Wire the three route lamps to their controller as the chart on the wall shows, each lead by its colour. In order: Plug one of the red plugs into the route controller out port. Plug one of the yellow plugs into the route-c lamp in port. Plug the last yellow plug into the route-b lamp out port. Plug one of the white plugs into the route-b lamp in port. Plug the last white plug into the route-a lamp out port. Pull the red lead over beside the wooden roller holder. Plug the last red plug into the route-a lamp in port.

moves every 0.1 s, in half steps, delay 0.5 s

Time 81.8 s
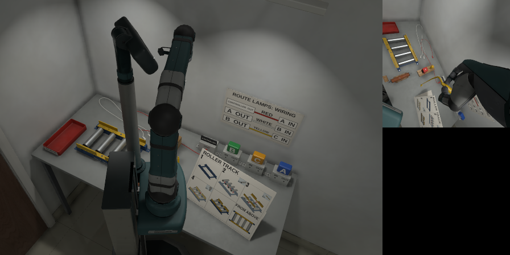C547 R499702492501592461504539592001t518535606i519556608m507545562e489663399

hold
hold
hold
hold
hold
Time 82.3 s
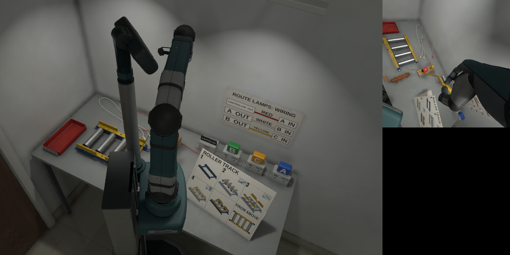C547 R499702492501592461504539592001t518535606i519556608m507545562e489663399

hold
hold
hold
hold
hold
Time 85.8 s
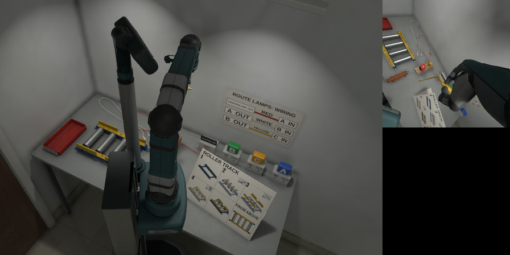C547 R506712491498592460511540591001t518535606i519556608m507545562e489662398

R512542499
R510542498500502500500
R508542497
R507538499503502499500
R504532500
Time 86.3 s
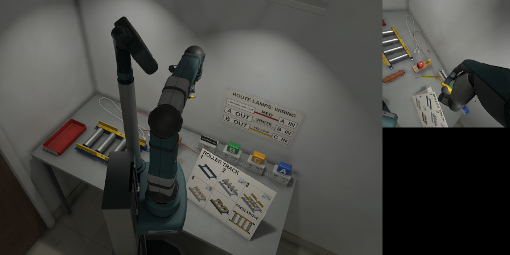C547 R511723490496592461515540591001t517535606i519556608m507545562e489662398

R503524499
R500516500
R500508500
hold
hold
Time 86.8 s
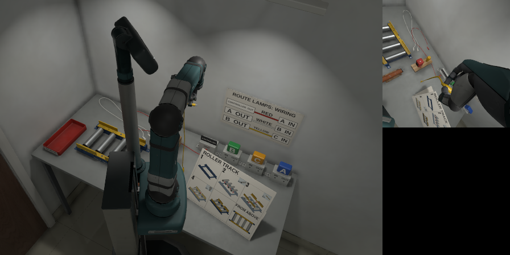C547 R513734490495592461517539590001t517535606i519556608m507545562e490663399

hold
hold
hold
hold
hold
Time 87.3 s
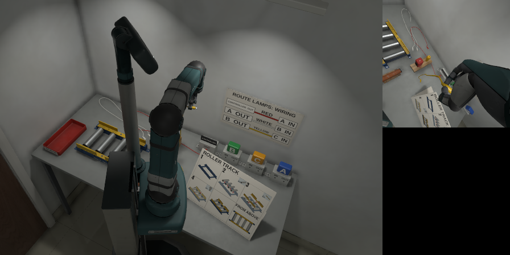C547 R513737490496592461517539591001t517535606i519556608m507545562e490663399

hold
hold
R498492508
R497484516499498502500
R495478529
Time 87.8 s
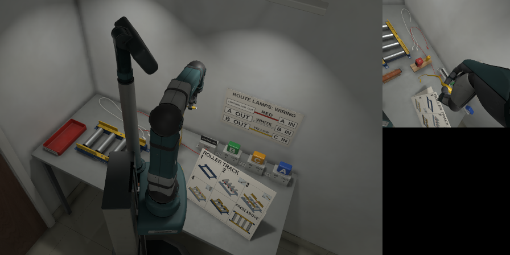C547 R513737490496592461517539591001t517535606i519556608m507545562e490663399

R494472537500496500500
R491468547500494500500
R488470554500494500500
R486480558500494500500
R487488556500494500500
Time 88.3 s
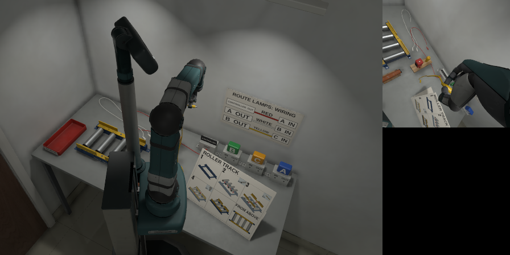C547 R513736491496592461517539591001t517535606i519556608m507545562e490663400

R489492546500494500500
R497496534
R512500517
R530502503501500498500
R545504490499498497500
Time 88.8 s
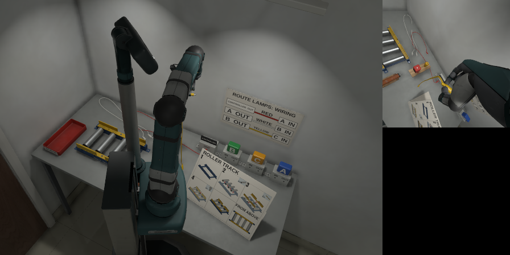C547 R511729504497592461512539591001t517535606i519556608m507545562e492664411

R554510484499496497500
R558516481500494496500
R559522484500492496500
R556526484498490495500
R556532485498488495500
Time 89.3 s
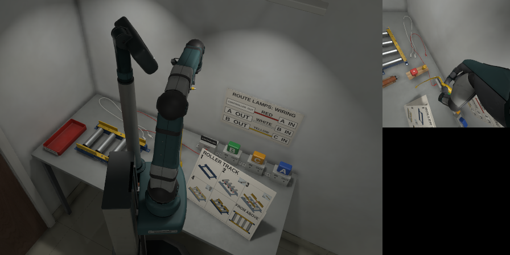C547 R512728511499592460510540591001t517535606i519556608m507545562e494666419

R554534484498488495500
R552536485495488496500
R550538484495486496500t501507497i502490493
R549540486496484494500
R548542487498484495500
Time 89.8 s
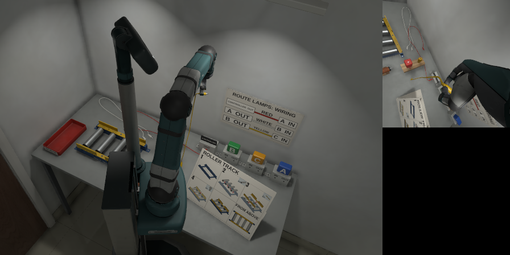C547 R527733507505591459507540591001t517535606i519556608m507545562e497666418

R547544485497484496500
R546542487495484496500
R546544486495484496500
R546544486497484496500
R544544487498484495500
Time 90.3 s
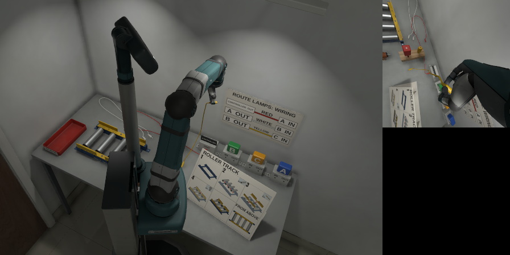C547 R540743504514589458497543590001t518535606i519556608m507545562e501668420

R541542488497484496500
R538538489497486496500
R531530490497488496500
R523522493499490497500
R512512494
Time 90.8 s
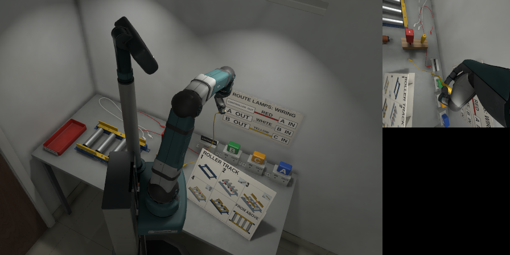C547 R553754500524587457486547587001t518535606i519555608m507545562e506670424

hold
hold
R500498500
hold
hold
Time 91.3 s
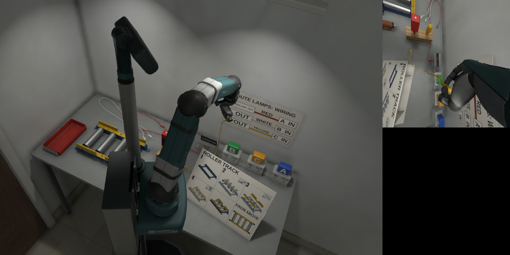C547 R562763498531585458477549584001t518535606i519555608m507545562e510672427

hold
hold
hold
R504518500498496499500t501509497i502489493
R512540499496490500500t502511495i503487491
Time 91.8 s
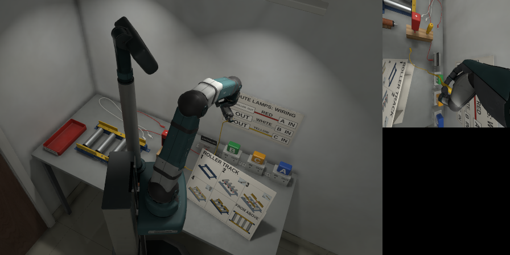C547 R562764498532585459477549584001t518535606i519555608m507545562e510672427

R519564498494482499500t502512495
R522580500494478499500i501487491
R525592499494474499500
R525598499494472499500
R525602499494472499500
R525602499494472499500
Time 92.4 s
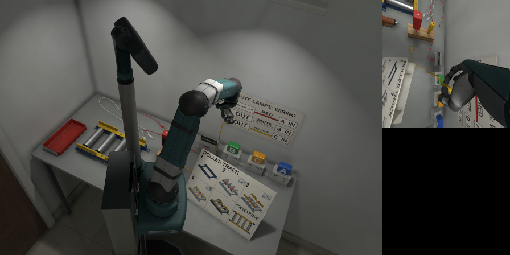C547 R563768498533585458474551582001t518535606i521555608m507545562e512674429

R525602499494470499500
R525602499494470499500
R522602500494470499500
R521602499496470500500
R519602498496470500500
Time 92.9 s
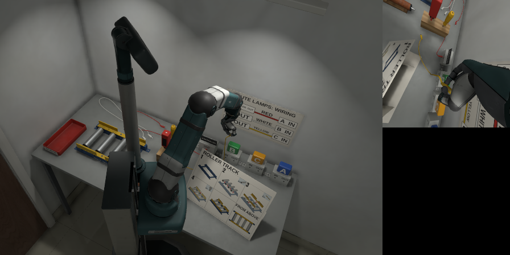C547 R571794498544581462455557569001t518535606i519555608m507545562e523686441

R521602497496470500500
R524600496496472500500
R525598494495474502500
R532586489497482501500
R537570482497490501500
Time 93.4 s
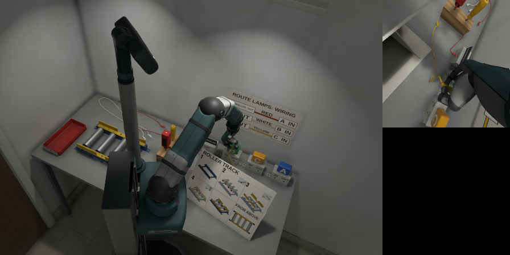C547 R577819498552580469440560553001t518535606i519555608m507545562e530699450

R536546480500498500500
R528528482500502500500
R516512490
R505504498
hold
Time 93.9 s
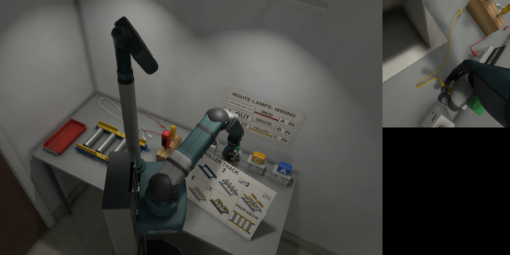C547 R584845497557579478429561534001t518535606i519555608m507545562e539719456

hold
hold
hold
hold
hold
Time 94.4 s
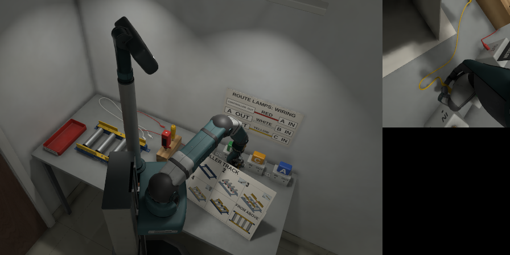C547 R590852493557579478428561534001t518535606i519555608m507545562e544726455

hold
hold
hold
hold
hold
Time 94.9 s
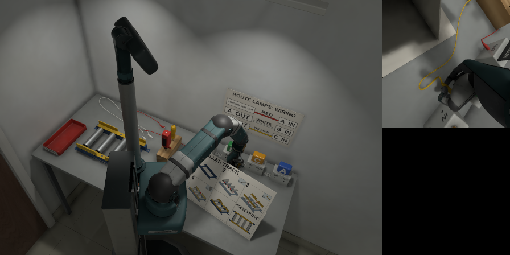C547 R590852493557579478428561534001t518535606i519555608m507545562e544726455

hold
hold
hold
hold
hold
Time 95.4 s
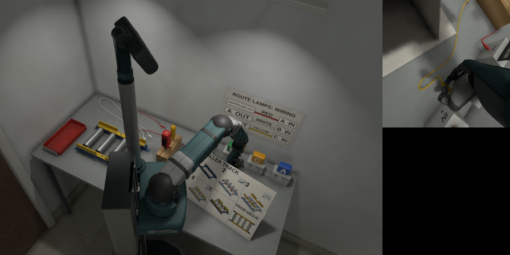C547 R590852493557579478428561534001t518535606i519555608m507545562e544726455

hold
hold
hold
hold
hold
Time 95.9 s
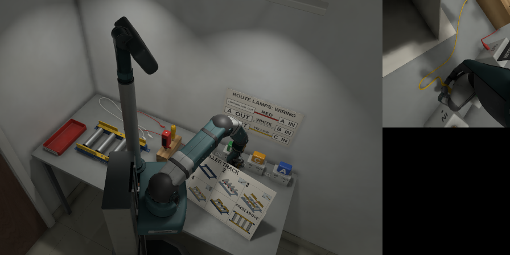C547 R590852493557579478428561534001t518535606i519555608m507545562e544726455

hold
hold
hold
hold
hold
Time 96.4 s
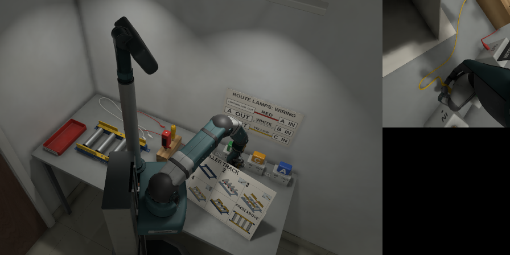C547 R590852493557579478428561534001t518535606i519555608m507545562e544726455

hold
hold
hold
hold
hold
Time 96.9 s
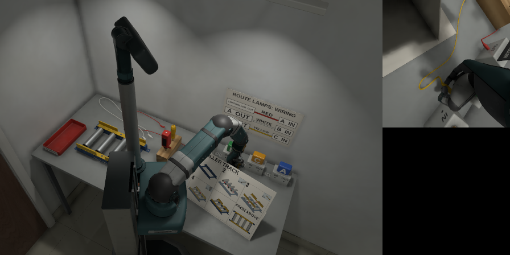C547 R590852493557579478428561534001t518535606i519555608m507545562e544726455

hold
hold
hold
hold
hold
